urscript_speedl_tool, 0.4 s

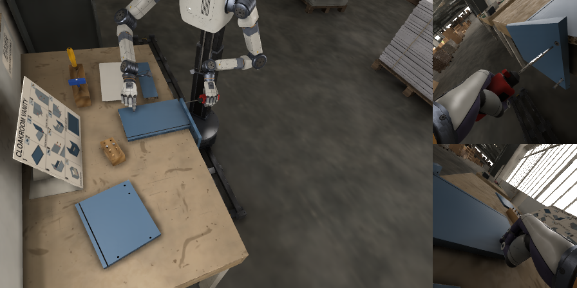R -271 1013 1020, 8 88 -46, 15 -47 -87, 0, tips 21 44 80, 17 48 124, 6 44 75, -10 41 66, -23 39 60. L 114 1073 1195, -5 99 -13, -32 11 94, 1, tips 15 -36 122, 20 -57 122, 5 -46 121, -12 -55 122, -28 -58 109. Base. Camera 1888, 13 76 63, 99 -16 0

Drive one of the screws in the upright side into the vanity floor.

speedl(in_tool([0.000, 0.000, 0.000, 0.00, 0.00, 0.00]), a=5) # right
rq_move(255) # right
set_thumb([0.000, 0.000, 0.000]) # right
set_index([-0.003, 0.006, 0.003]) # right
set_middle([0.000, 0.000, 0.000]) # right
set_ring([0.000, 0.000, 0.000]) # right
set_little([0.000, 0.000, 0.000]) # right
speedl(in_tool([0.000, 0.000, 0.000, 0.00, 0.00, 0.00]), a=5) # left
rq_move(255) # left
set_thumb([0.000, 0.000, 0.000]) # left
set_index([0.000, 0.002, -0.002]) # left
set_middle([0.000, 0.000, 0.000]) # left
set_ring([0.000, 0.000, 0.000]) # left
set_little([-0.003, -0.001, 0.001]) # left
set_base([0.000, 0.000, 0.000])
